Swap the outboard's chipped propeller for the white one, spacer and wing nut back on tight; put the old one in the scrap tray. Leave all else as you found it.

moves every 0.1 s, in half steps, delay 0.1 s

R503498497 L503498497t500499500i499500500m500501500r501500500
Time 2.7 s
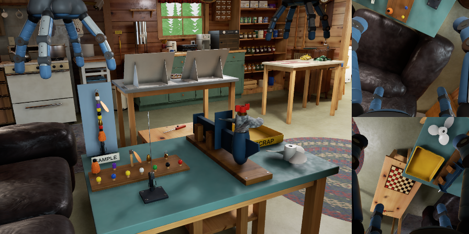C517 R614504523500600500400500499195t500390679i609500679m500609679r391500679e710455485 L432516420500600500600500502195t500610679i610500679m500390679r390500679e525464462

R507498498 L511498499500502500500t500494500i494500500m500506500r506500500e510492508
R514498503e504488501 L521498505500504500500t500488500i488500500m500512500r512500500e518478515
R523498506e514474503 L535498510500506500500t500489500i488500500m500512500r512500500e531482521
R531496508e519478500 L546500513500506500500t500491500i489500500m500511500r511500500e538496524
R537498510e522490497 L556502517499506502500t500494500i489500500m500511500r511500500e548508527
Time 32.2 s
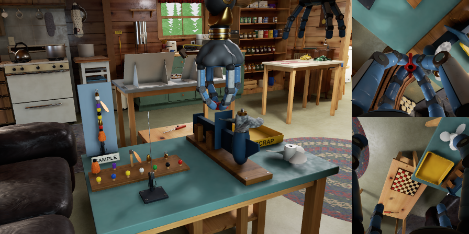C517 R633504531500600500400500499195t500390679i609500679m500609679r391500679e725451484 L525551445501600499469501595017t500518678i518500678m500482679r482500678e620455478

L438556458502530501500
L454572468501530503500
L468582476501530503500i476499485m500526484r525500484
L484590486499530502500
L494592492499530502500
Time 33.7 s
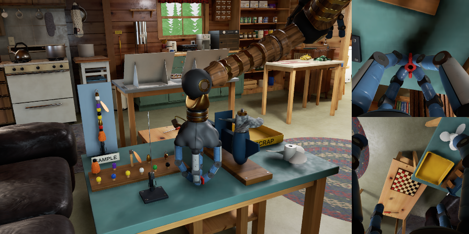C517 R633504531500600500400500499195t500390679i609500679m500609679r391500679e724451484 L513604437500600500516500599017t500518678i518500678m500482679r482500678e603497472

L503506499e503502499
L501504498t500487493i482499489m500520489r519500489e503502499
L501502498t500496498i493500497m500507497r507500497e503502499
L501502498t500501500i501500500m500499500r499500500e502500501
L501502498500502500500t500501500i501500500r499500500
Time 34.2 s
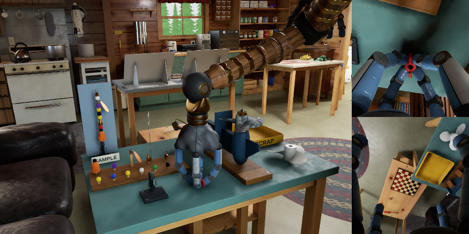C517 R633504531500600500400500499195t500390679i609500679m500609679r391500679e724451484 L513605437500600500516500599019t500519679i519500679m500481679r481500679e603497472

Lt500502500i502500500m500498500r498500500
Lt500502500i502500500m500498500r498500500
Lt500506500i506500500m500494500r494500500
Lt500511500i511500500m500489500r490500500
Lt500512500i512500500m500488500
Lt500510500i510500500m500489500r492500500
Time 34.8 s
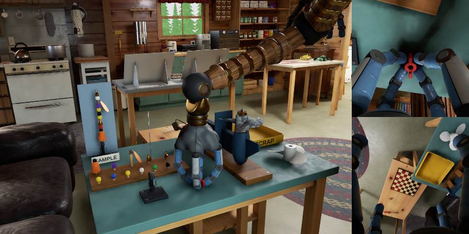C517 R633504531500600500400500499195t500390679i609500679m500609679r391500679e724451484 L513606437500600500517500599034t500527678i527500678m500474678r473500678e603498472

L503498499i507500500
L503486499t500501500i499500500m500501500r501500500
L501470498t500492498i489500496m500512496r511500496
L501450498t500486495i480500492m500520492r519500492
L503434499t500486494i480500491m500520491r519500491
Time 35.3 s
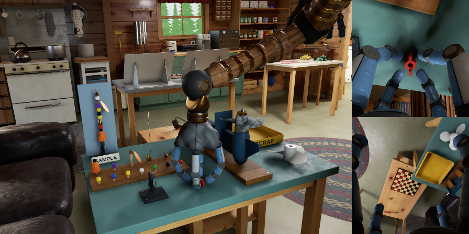C517 R633504531500600500400500499195t500390679i609500679m500609679r391500679e724451484 L513601437500600500517500599037t500529677i528500676m500473676r474500676e604494473

L501414496t500495498i492500497m500508497r507500497
L503398499t500508503i510500504m500490504r489500504
L503390499t500515506i520500508m500479508r479500508e508436520
L504390499t500513505i519500507m500481507r481500507e511434518
L515392507500502500500e523436512
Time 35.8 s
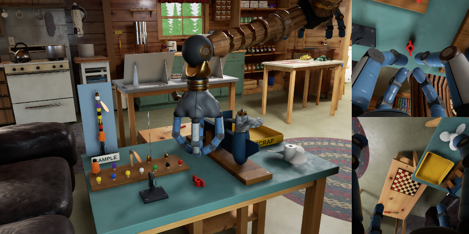C517 R633504531500600500400500499195t500390679i609500679m500609679r391500679e724451484 L513575437500600500517500599039t500531678i528500676m500472676r473500676e606480478

L528398516500504500500e540436505
L546408526498506499500
L564422536499506497500
L579444546499506497500
L588464553498508499500
